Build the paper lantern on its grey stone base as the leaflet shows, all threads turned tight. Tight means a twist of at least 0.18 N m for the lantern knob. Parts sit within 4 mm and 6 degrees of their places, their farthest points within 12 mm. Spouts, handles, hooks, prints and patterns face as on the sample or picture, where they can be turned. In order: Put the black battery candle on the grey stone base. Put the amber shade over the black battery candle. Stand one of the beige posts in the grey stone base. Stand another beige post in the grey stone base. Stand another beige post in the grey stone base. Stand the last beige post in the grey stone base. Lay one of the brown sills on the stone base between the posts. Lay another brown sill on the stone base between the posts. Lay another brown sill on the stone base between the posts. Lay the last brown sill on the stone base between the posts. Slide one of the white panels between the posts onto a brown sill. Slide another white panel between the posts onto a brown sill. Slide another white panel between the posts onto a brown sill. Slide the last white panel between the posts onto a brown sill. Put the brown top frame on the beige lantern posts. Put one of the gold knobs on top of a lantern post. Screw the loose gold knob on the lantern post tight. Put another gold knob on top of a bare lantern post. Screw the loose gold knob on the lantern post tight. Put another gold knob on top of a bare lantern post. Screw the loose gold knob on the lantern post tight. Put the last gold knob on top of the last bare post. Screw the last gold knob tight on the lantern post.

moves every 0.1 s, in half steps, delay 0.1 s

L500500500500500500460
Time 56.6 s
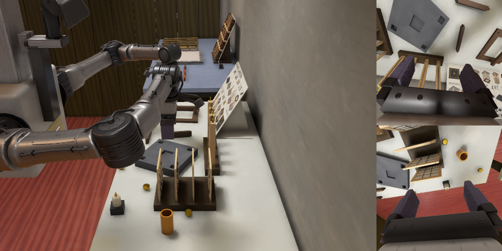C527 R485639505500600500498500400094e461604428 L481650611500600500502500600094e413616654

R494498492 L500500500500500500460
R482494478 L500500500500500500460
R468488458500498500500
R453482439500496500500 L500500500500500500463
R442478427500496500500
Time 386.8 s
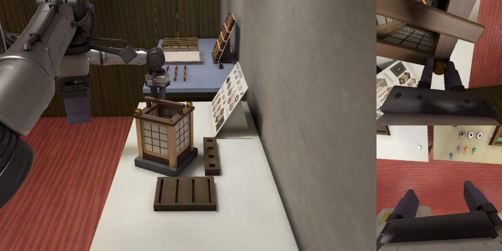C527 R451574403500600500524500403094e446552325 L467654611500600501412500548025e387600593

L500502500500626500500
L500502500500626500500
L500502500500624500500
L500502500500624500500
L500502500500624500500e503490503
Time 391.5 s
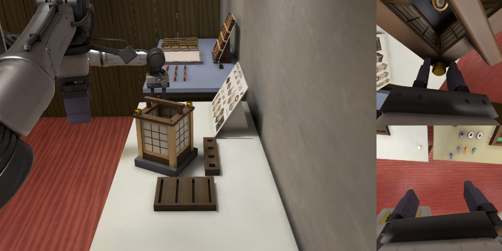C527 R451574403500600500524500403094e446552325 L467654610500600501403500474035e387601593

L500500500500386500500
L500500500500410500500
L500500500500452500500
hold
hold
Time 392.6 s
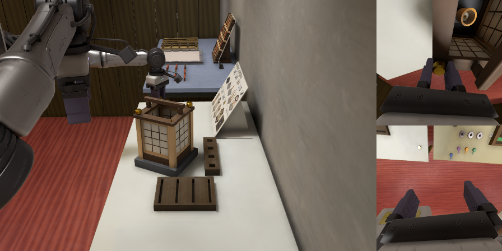C527 R451574403500600500524500403094e446552325 L467654611499600500444500417026e388603592

hold
L501500499500526500500
L501500499500574500500
L500500500500610500500
L500500500500622500500e496486504
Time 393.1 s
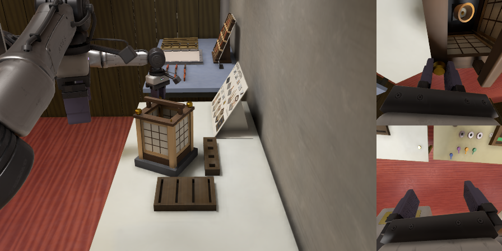C527 R451574403500600500524500403094e446552325 L467654611499600500427500432025e388603593

L500500500499624499500
L500500500499626499500
L501500499499626499500
L501500499499624499500
L500500500499624499500
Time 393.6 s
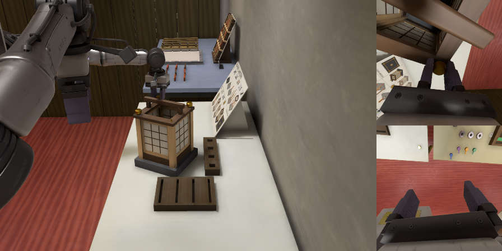C527 R451574403500600500524500403094e446552325 L467654611500600501406500535025e387600593

L500500500499626499500
L500500500499626499500e499488504
L500500500499624501500
L499500499499624501500
L499500499499624501500
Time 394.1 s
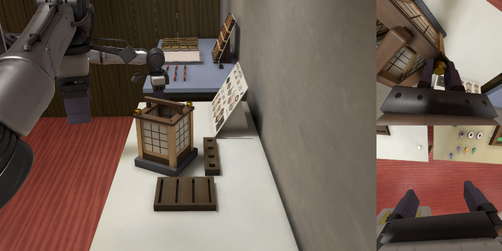C527 R451574403500600500524500403094e446552325 L467654611501600501489500599025e387598594

L499500499499626501500
L500500500499626501500
L500500500499626501500
L499500501499624501500
L499500501499624501500
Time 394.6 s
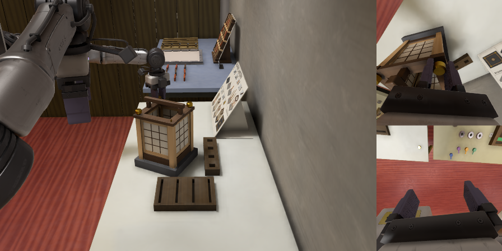C527 R451574403500600500524500403094e446552325 L467654610501600500585500553025e387598594

L500500500499624501500e504490501
L500500500500626500500
L500500500500626500500
L500500500501598501500
L500500500501552501500
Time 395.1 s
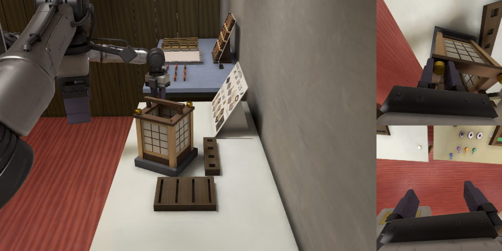C527 R451574403500600500524500403094e446552325 L467654611500600499585500448025e388596594

hold
hold
hold
L500500500500500500510
hold
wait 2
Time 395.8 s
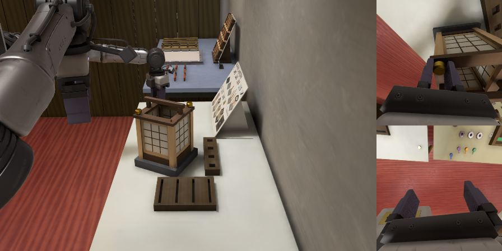C527 R451574403500600500524500403094e446552325 L467654610500600499571500430025e388596595

hold
hold
L500500500500474500500
L500500500500432500500
L500500500500400500500
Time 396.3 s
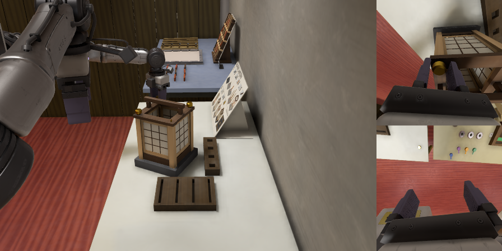C527 R451574403500600500524500403094e446552325 L467654611500600499579500439035e388596594

L500500500500388500500
L500500500500386500500
L500500500500386500500e501498501
L500500500500386500500
L499500501500386500500
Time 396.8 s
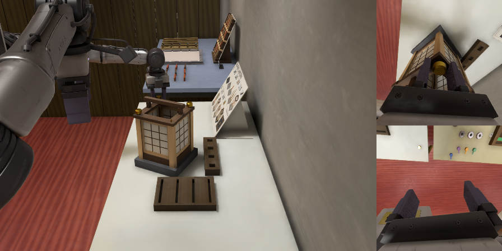C527 R451574403500600500524500403094e446552325 L467655610500600499594500533035e387597594

L500502500499386501500
L500500500500386500500
L500500500500386500500
L499500501500386500500
L500500500500386500500
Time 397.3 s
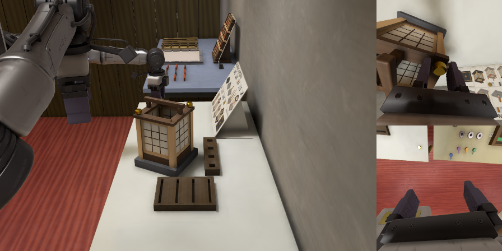C527 R451574403500600500524500403094e446552325 L467655611501600500521500598035e387598594

L500500500500386500500e500500500
L500500500500386500500
L500500500500386500500
L500500500500386500500
L500500500500386500500
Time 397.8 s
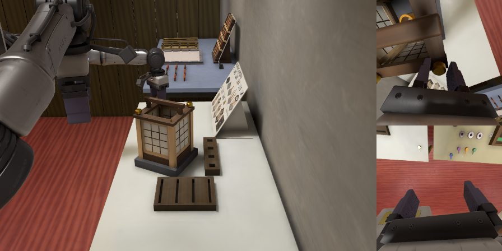C527 R451574403500600500524500403094e446552325 L467655611500600501428500570035e387599594

L500500500500386500500
L500500500500386500500
L500500500500386500500e501502499
L500500500500386500500
L500500500500410500500
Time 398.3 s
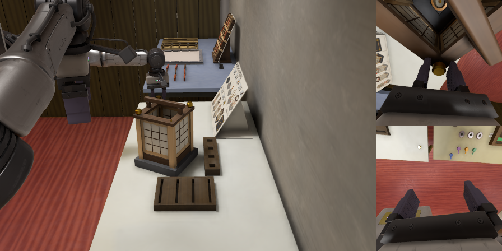C527 R451574403500600500524500403094e446552325 L467655611500600501403500476035e387601593

L500500500500454500500
L500500500
hold
hold
L500500500500500500479
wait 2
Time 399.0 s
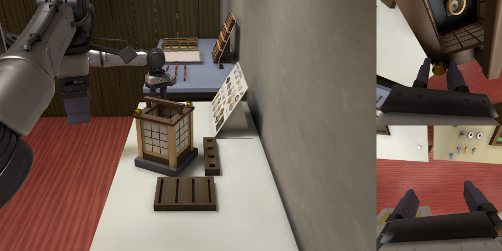C527 R451574403500600500524500403094e446552325 L467655611500600500415500448035e388602593

hold
hold
hold
L500500500500526500500
L500500500500574500500
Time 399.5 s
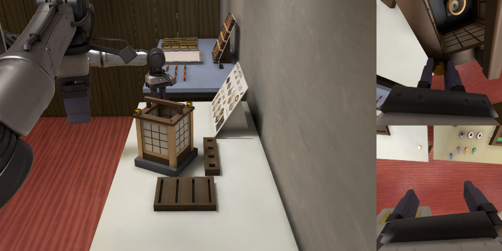C527 R451574403500600500524500403094e446552325 L467655611500600500415500447026e388602593

L500502500500610500500
L500506500500622500500
L500508500500624500500
L500512500500626500500e500492503
L499514499500626500500e500492503
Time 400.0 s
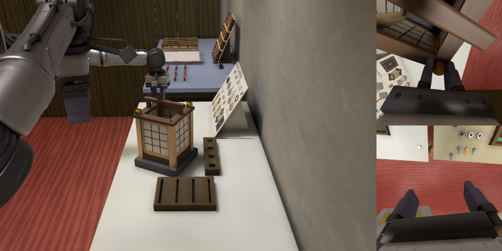C527 R451574403500600500524500403094e446552325 L467655611500600501405500532025e387601593

L499516499500624500500e499496501
L500516497500624500500
L499516499500624500500
L497516497500624500500
L497516497500624500500
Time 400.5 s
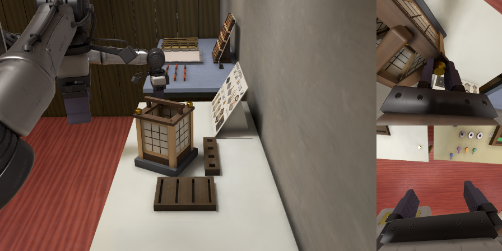C527 R451574403500600500524500403094e446552325 L467655611500600500487500599025e388599594

L497516497500626500500
L497516497500626500500
L497516497500624500500
L499516499500624500500e503498500
L499516499500624500500e504494501
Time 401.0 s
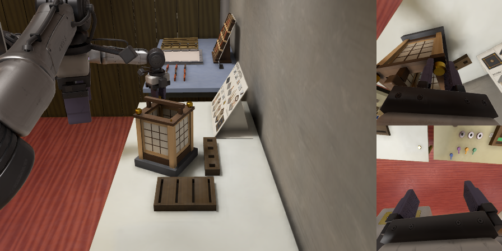C527 R451574403500600500524500403094e446552325 L467655611500600499583500556025e388598594

L497516497501626501500
L497516497501608501500
L499502499500500500500
hold
hold
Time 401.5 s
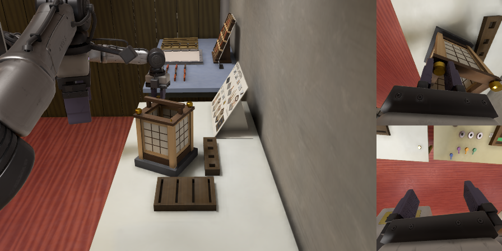C527 R451574403500600500524500403094e446552325 L467655611500600500598500482026e388597594

hold
hold
L500502500
L500508500
L500514500500500500500
L500514500500514500500
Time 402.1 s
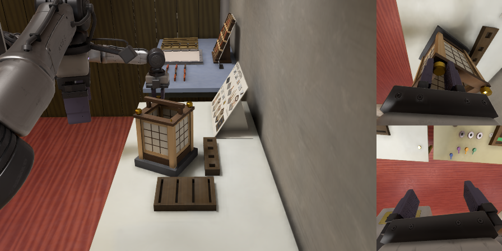C527 R451574403500600500524500403094e446552325 L467655611500600499600500493025e388597594

L500514497500528500500
L500514497500528500500
hold
hold
hold
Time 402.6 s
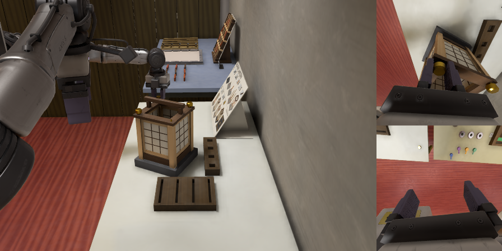C527 R451574403500600500524500403094e446552325 L467655611500600499598500481025e388597594

L500508497500504500517
L500502497
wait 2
L500500500
L500496500
L500478500
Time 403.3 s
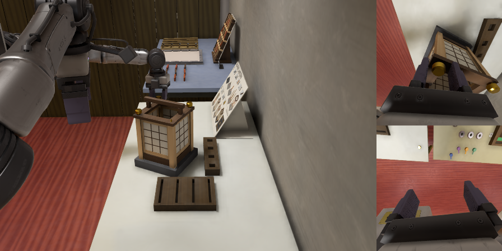C527 R451574403500600500524500403094e446552325 L467655611500600499598500479042e388597594

L500460497
L499440486
L497432468
L494444438500502500500
L491468411
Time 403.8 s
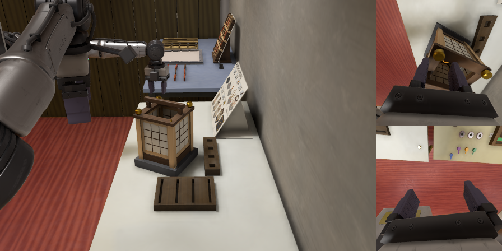C527 R451574403500600500524500403094e446552325 L467644607500600499598500479042e386593596

L489492386
L487508370e497502500
L487528365499502501500
L487542368
L487554370
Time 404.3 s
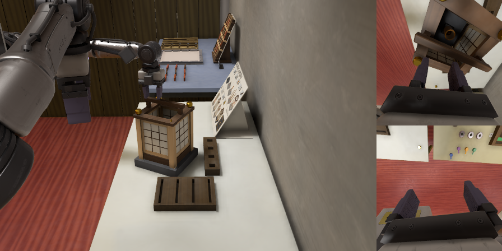C527 R451574403500600500524500403094e446552325 L464642579500600500598500478042e384593596

L487558373
L489562375
L489562375500502500500
L489562377
L489562377
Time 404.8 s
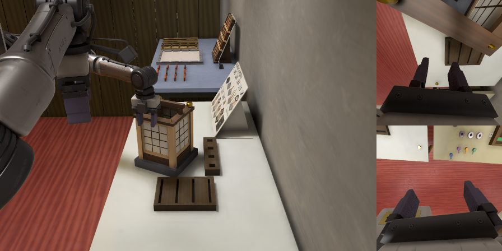C527 R451574403500600500524500403094e446552325 L461656546500600500597500477042e392605590

L489562377
L487562376
L486562378500502500500
L486562378
L489562377
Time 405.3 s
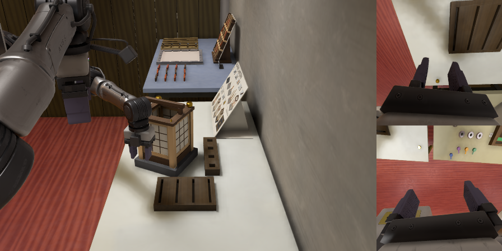C527 R451574403500600500524500403094e446552325 L458673514500600500597500476042e404622576

L487562376
L487562376499502499500
L487560379
L487560379
L487560379
